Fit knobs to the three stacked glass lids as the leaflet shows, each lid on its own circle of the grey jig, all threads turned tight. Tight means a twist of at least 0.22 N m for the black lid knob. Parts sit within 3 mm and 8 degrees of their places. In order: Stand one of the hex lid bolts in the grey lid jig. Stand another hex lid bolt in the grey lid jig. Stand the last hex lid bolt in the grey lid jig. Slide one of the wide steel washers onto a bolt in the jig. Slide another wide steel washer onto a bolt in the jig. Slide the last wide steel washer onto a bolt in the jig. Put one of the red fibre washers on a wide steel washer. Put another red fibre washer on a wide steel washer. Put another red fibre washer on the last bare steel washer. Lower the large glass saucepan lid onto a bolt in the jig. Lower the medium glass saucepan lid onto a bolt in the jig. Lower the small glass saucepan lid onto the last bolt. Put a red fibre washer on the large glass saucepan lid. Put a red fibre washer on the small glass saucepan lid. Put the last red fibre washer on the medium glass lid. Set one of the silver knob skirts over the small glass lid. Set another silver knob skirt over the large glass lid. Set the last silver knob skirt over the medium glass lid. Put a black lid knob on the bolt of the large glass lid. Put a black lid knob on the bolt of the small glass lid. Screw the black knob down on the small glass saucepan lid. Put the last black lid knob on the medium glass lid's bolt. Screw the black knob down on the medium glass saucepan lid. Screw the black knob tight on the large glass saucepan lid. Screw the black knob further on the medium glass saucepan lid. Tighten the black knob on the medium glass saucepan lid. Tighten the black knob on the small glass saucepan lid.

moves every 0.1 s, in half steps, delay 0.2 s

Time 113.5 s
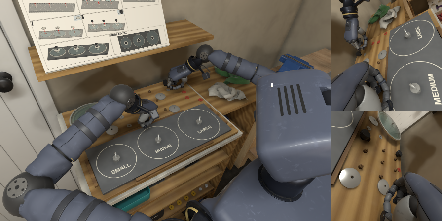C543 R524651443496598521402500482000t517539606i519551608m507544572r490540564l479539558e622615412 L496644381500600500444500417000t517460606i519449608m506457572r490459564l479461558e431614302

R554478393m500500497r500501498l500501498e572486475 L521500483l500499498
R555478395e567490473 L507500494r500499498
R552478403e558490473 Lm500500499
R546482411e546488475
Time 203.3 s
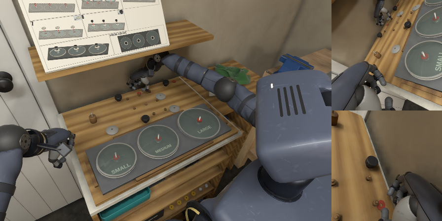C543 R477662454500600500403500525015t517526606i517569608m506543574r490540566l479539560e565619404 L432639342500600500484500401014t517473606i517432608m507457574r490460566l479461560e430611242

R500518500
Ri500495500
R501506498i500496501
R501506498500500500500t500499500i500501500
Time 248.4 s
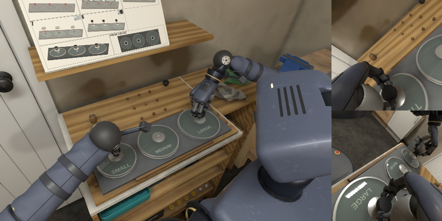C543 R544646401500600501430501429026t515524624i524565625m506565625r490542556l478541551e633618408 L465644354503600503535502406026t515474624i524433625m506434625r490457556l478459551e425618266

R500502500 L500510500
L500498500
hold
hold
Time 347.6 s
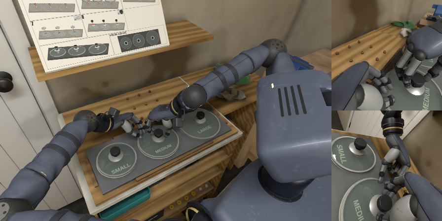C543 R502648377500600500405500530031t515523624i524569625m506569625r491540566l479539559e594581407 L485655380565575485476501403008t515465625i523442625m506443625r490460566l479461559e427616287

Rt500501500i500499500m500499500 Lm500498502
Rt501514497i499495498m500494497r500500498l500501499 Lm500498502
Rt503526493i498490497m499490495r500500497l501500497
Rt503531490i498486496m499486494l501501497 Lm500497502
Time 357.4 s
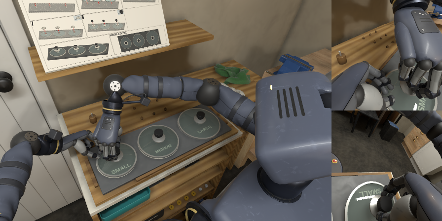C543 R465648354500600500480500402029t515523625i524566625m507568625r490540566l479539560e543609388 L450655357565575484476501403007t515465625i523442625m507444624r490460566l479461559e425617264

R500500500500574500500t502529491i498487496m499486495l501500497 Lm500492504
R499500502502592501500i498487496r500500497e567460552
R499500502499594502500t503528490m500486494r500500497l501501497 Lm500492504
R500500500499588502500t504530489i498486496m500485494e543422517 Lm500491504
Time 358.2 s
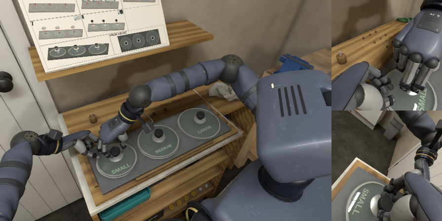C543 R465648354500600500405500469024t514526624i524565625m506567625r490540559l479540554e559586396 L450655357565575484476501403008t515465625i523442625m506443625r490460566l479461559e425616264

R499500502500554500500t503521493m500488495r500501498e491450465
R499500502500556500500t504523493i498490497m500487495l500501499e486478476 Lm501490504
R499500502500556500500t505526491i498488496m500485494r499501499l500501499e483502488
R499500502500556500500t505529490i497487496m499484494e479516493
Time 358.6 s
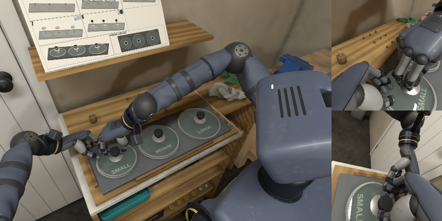C543 R465648354500600500400500509025t514526624i524565625m506567625r490541557l479541552e557577389 L450655357565575484476501403008t515465625i523442625m506442625r490460566l479461559e425616264

R501500503500556500500t505530489i497486495m499483493r500502499e475524493 Lm500491504
R501500503500554500500e471530491
R501500503500554500500t506530489e467534490 Lm500492504
R501500503500554500500e464538486
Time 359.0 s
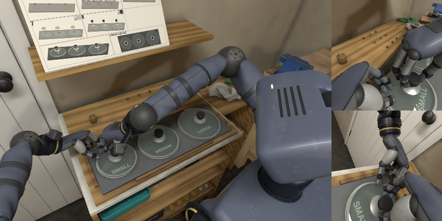C543 R465648354500600500412500547024t513527624i524565625m507567625r490542556l478541551e552581388 L450655357565575484476501403009t515465625i523442625m507440625r490460566l479461559e425616264

R501500503500554500500e463542484
R501498503500550500500e464542482 Lm500493504
R501500503500544500500
R501500503500540500500
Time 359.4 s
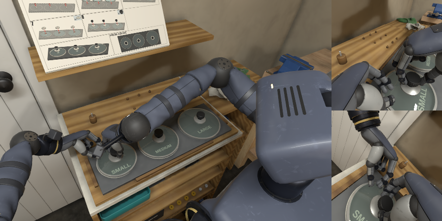C543 R465648354500600500436500577024t513527624i524565625m507567625r490543556l478541551e545590385 L450655357565575484476501403009t515465625i523442625m506440626r490460566l479461559e425616264

R503500503501538498500
R504498502501528498500t508530489 Lm500494504
R504498502500514500500
Lm500494503
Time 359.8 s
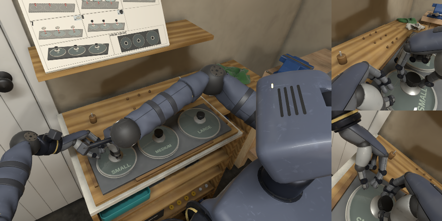C543 R465648354500600500458500591024t513527624i524565625m507567625r490543556l478541551e540591380 L450654357565574485476501403009t515465625i523442625m507440626r490460566l479461559e425616264

hold
R502500501
hold
Lm499494503
hold
Rt509530489 Lm499495502
Lm500495502
hold
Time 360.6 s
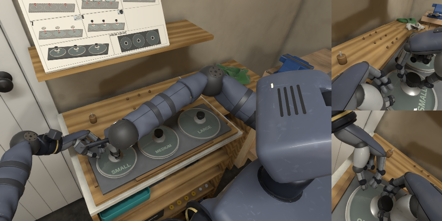C543 R465648354499600500460500592024t514527624i524565625m507567625r490543556l478541551e540592380 L450654357565574485476501403009t515465625i523442625m506441626r490460566l479461559e425616264

R500500500
hold
R502500501t505520494i498491497m499488495 Lm500496503
Rt501505499i500498499m500497499
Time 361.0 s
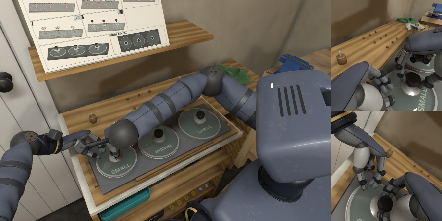C543 R465648354500600500459500591024t515526624i524565625m507566625r490543556l478541551e540592380 L450655357565574485476501403009t515465625i523442625m506441625r490460566l479461559e425616264

R502500501500502500500t500499500i500501500m500501500
Rt500498500i500502500m500502500
R502500501501488498500t501500500i500501500
R502500501499450497500t501499500i500501500m500501500e526520540 Lm500496502
R501500503498416499500t500495500i500505500m500504500r500499502l500499501
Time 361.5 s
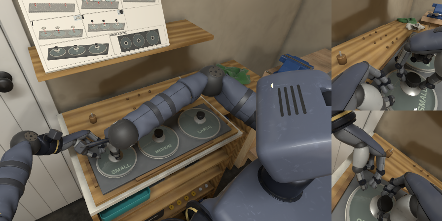C543 R465648355500600500457500590029t515524624i524567625m507569625r490543556l478541551e540591380 L450655357565575485476501403009t515465625i523442625m506441626r490460566l479461559e425616264

R500500504499402502500t500496500i499506500m500504500r500497503l501497503 Lm500497502
R501500503499400502500t500498500r500498506l500498505
R500500500500400500500i500501500m500501500r500499504
R499500502499414502500t500506500i500496500m500494500r500500507l500500506
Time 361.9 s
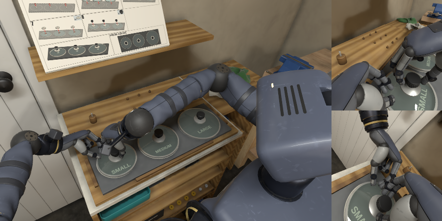C543 R465648355500600500415500553037t515520624i524573625m507573626r490540558l479539553e548596391 L450655357565575485476501403008t515465625i523442625m506441625r490460566l479461559e425616264

R499500502499452502500m500494500
R500500500497484501500t500505500i500496500m500494500
Rt500504500i500496500m500494500
Rt500499500i500496500m500499500
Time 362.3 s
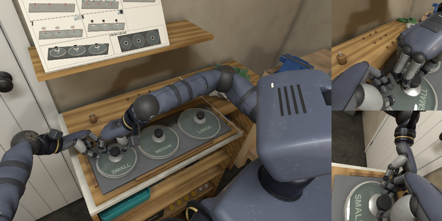C543 R465648355500600500400500506028t515525624i524569625m507568626r490540566l478539560e557602399 L450655357565575485476501403008t515465625i523442625m506441625r490460566l479461559e425616264

Rt501503499i500499500m500498499
Rt502515496i499495499m499492497r500500498l501501498
Rt502524493i498491497m499488495r500500497 Lm500497503
R500500500500504500500t502522493l501500497
R498500499500518500500i499490497m500488495r500500497l500500497
R498498499500532500500r500500497
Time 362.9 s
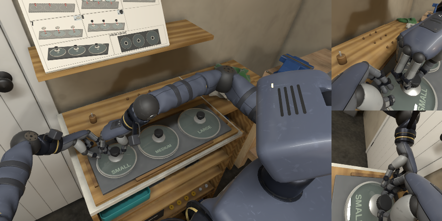C543 R465648355500600500400500506024t514527624i523568625m506566625r490540564l479540558e557602399 L450655357565575485476501403008t515465625i523442625m506441625r490460566l479461559e425616264

R500498500500538500500t504524492i499489497m499487495r500500497l500500498e483478484 Lm500496502
R500498500500540500500t506527491i498488497m499486494r500500497l500501498
R499498502503540499500t509530489i498487496m499484493l501501498
R499500502501540498500m499483493r499500497l500501498
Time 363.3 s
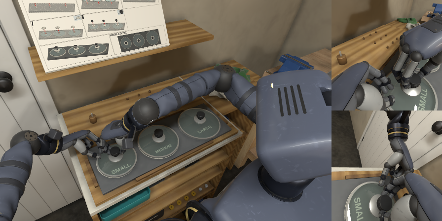C543 R465648355500600499404500529023t510528624i524566625m506566626r491540561l479540555e554599396 L450655357565575485476501403008t515465625i523442625m506441626r490460566l479461559e425616264

R499500502500540500500t511530489r499501498l500501498
R499498502500540500500
R499498502500540500500t512531488r500501499l500501498
R499500502500540500500e474486471
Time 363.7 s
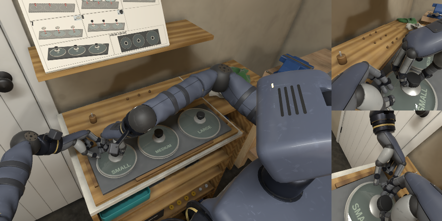C543 R465648355500600500416500555023t510528624i525565625m506566625r490541558l478541552e549597392 L450655357565575485476501403009t515465625i523442625m506441625r490460566l479461559e425616264

R499500502502540501500t513531488i497488496r500501499 Lm500497502
R499498502501540498500
R499498502501540498500
R499500502500536500500t514531488i497487496r500502499
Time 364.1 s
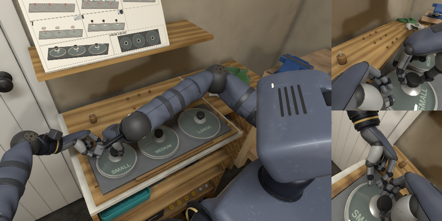C543 R465648355499600500435500576023t510528624i524566625m506566625r490541557l478542551e544595386 L450655357565575485476501403009t515465625i523442625m506441625r490460566l479461559e425616264

R499500502500522500500 Lm499498502
hold
hold
hold
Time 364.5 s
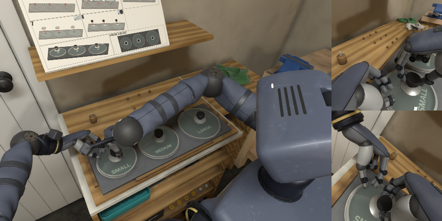C543 R465648355500600500451500587023t510527624i524566625m506565625r490543556l478542550e541595383 L450655357565575485476501403009t515465625i523442625m506441626r490460566l479461559e425616264

Rt510521494i498491498m499489496
R499498502500504500500t503505499i500498499m500497499
Rt500499500i500501500m500501500
R499500502500494500500 Lm500498502
R500500500500460500500t501500500i500502500m500502500
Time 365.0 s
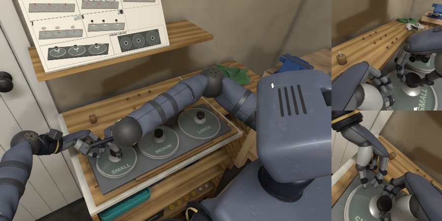C543 R465648355500600500452500588026t510525624i524566625m506566626r490543556l478542550e541595383 L450654357565575485476501403008t515465625i523442625m506441625r490460566l479461559e425616264

R500500500500426500500t501499500i500503500m500503500e547502552
R502500501500410500500t502495500i500506500m500506500r500498502l500499502 Lm501498501
R502502501500412500500t505501500i500497500m500495499r500497510l501497509
R500502500500444500500t504501500i500496500m500494499
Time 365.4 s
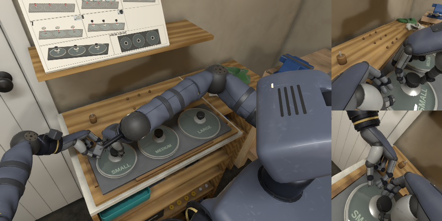C543 R465648355500600500424500565030t510524624i524569625m506569626r490543556l478542551e546596388 L450655357565575485476501403008t515465625i523442625m506441625r490460566l479461559e425616264

Rt503501500i500496500m500495500r500499507 Lm500498502
R499500497498496499500t501505499m500499499
Rt502518496i499493498m500493497r500500498l500501499
R501500498t503528492i498488497m500488495r500500497l500500497 Lm499498502
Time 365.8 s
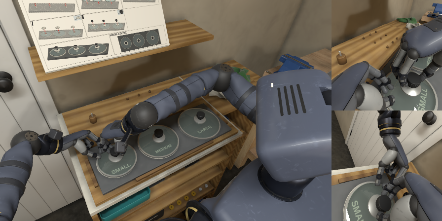C543 R465648355500600500407500537029t514523624i524568625m506566625r490540566l479539559e553599395 L450655357565574485476501403008t515465625i523442625m507442625r490460566l479461559e425616264

Rt503531489i498486496m499486494r500500497
Rt502527491i498487496r500500497l501500497
R500500500500502500500t501520494i498490497m500488496r500500497 Lm500497503
R500500500500514500500r500500497l501501498
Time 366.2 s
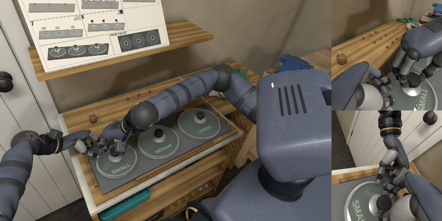C543 R465648355500600500407500537025t515527624i524567625m505566625r490540562l479539556e553599395 L451655357565575484476501403008t515465625i523442625m506442625r490460566l479461559e425616264

R500500500500530500500r500500497l500500498
R500500500502536501500l500500498e477484477
R500500500502538501500t504522493i498489497m499487495r500501497l500500498
R499500502500538500500t506525492i498488497m499485494l500501498 Lm500496502
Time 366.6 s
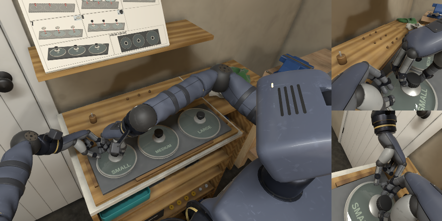C543 R465648355500600500415500552025t512527624i524567625m507567625r490540559l479540553e550597393 L450655357565575485476501403008t515465625i523442625m506442626r490460566l479461559e425616264

R499500502500538500500t508527491i498486496m499484493
R500498500500538500500t509529490i498486496r499501499l500501499
R500498500500538500500l500501499
R498498499500538500500t512528490r499502499e477492472
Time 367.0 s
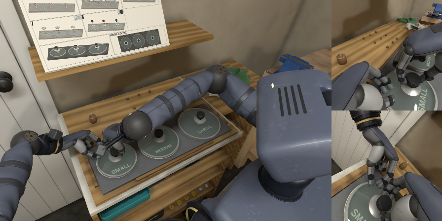C543 R465648355500600500432500574022t508528623i525566625m506564625r490541557l479541551e545596388 L450655357565575485476501403008t515465625i523442625m506442625r490460566l479461559e425616264

R500498500500536500500
R500498500501524498500t515528490
hold
Rt518528490i496488496
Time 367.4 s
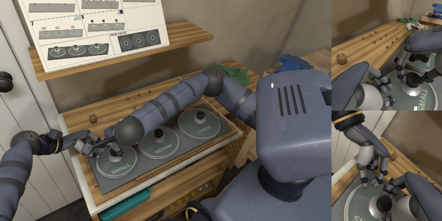C543 R465648355500600500451500587020t506529623i525564625m506564625r490543556l478542551e541595383 L450655357565575485476501403009t515465625i523442625m506441625r490460566l479461559e425616264

hold
hold
Rt519528489 Lm499498502
hold
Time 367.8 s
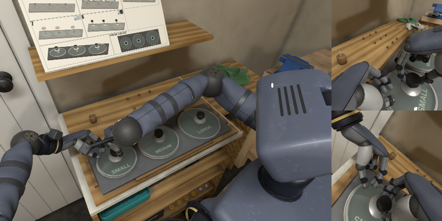C543 R465648355500600500451500587021t507529623i524565625m506564625r490543556l478541551e541595383 L450655357565575485476501403009t515465625i523442625m506441625r490460566l479461559e425616264

R499496497
Rt519529489i497486495
hold
hold
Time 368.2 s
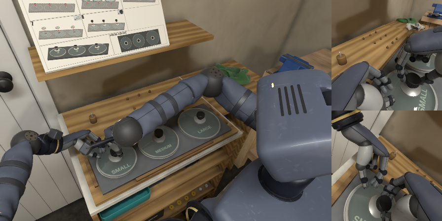C543 R465648355500600500451500587021t508529623i524565625m506564625r490543556l478541551e541595383 L451654357565574485476501403008t515465625i523442625m506441625r490460566l479461559e425616264

Rt511515496i499493498m500493497
Rt499500500i500499500m500499500 L504512495
Rt500499500i500501500m500501500 Lm500498502
Rt501498500i500503500m500502500 Lm501498501
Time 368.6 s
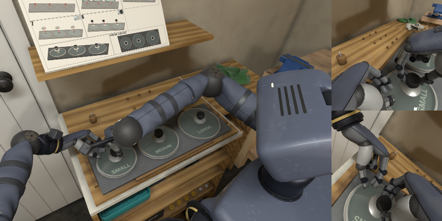C543 R465648355500600500451500587023t507528623i524566625m506565625r490543556l478541551e541595383 L451654357565575485476501403008t515465625i523442625m506441625r490460566l479461559e425616264

Rt502497500i500504500m500503500 L504512491498494499500
R500498500500502500500t503492500i500508500m500508500r500499502l500499501 L504512486498486499500
R500486500t505492500i500506500m500508500r501497503l501498505 L503510484497482501500
R502472501t505496501i499502500m500504500r500498506l500499504 L505510485496482500500
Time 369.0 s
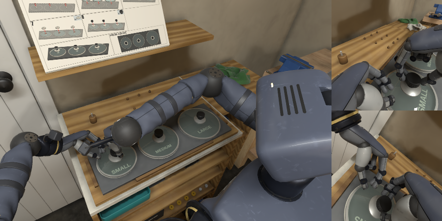C543 R465648355500600500452500588032t508523623i524571625m506570625r490542556l478541551e541595382 L450655356566574488481502402009t515465625i523442625m507440625r490460566l479461559e426616261

R516468507500498500500t504493501i499506500m500507500r500499504l500499503 L506510487496484498500m499500502
R536472514500496500500l500499504 L505508489498488499500
R564474524500492500500t502496500i500505500r500500502l501499504e552474545 L506500492498492499500
R586476534500488500500r500500502e579452555 L507492494497496501500t500504500i500496500m499496501
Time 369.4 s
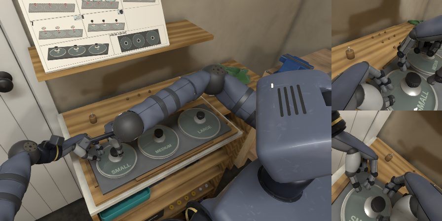C543 R469642356500600500451500587049t514514624i523578625m506579625r490540562l478539556e544592385 L450655354567574496493501400009t515465625i523442625m507440626r490460566l479461559e427616254

R605478540498486499500r500500502e599456564 L511478490497498507500t500512500i500487500m499486500
R617480543498486499500r500500502l500500501e610474567 L515462481500498515500t500520500i500484500m500480499
R620482545500486500500r500500502 L523444464500494529500t500517500i500483500m500484499
R621484543501484498500r500500502 L529434449499492541500m501492499
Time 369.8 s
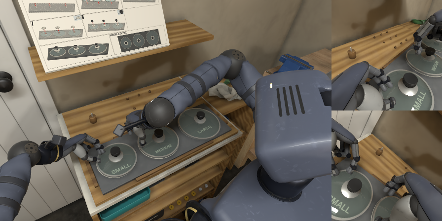C543 R490637364499600500443500582052t515513624i523580625m506580625r490540564l479539559e564584398 L452650352563578497495500400032t515476625i524431625m506427626r490460566l479461559e428614250

R621484543499484497500 L537428437500490550500
R620484545499484497500 L543428434500488555500i500498500
R620484545499486497500e653514525 L542434435498488554500
R620484545499486497500e664520510 L537442442495490550500
